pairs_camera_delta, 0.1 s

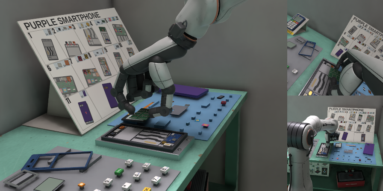R -3 49 801, -3 98 21, -87 -13 47, 20, tips 24 38 155, 24 95 156, 9 63 92, -14 59 82, -31 59 75. Base. Camera 1098, -5 -95 -30

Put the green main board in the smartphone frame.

position x=-27 y=+14 z=-18 rotation rx=+0.3 ry=+2.0 rz=+1.1 grip=-15 thumb thumb_x=+0 thumb_y=+3 thumb_z=-1 index index_x=+1 index_y=-3 index_z=-1 middle middle_x=+0 middle_y=+0 middle_z=+0 ring ring_x=+0 ring_y=+0 ring_z=+0 little little_x=+0 little_y=+0 little_z=+0
